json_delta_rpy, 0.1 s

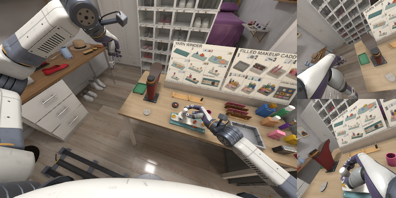R 483 -193 125, 33 86 -39, 94 -35 0, 22, tips 15 28 124, 24 65 126, 6 65 125, -10 42 56, -22 42 51. L 565 191 385, 0 0 -100, -100 0 0, 96, tips 15 12 123, 21 -106 124, 4 -106 125, -13 -107 122, -28 -104 102. Base. Camera 128 6 612, 67 5 -74, 7 -100 0

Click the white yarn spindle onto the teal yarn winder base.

{"right": {"position": {"x": -0.2, "y": 0.3, "z": -0.3}, "grip": 0.08}}
